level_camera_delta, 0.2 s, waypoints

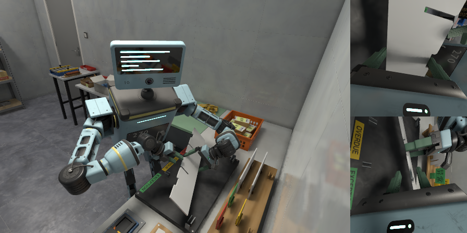R 39 659 751, 70 67 24, 71 -67 -19, 40. L 130 723 804, -73 66 20, -63 -76 17, 108. Base. Camera 885, 2 48 88, 100 -4 0

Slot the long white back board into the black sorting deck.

R504503500500500500500 L500499500500500500490 B500500500
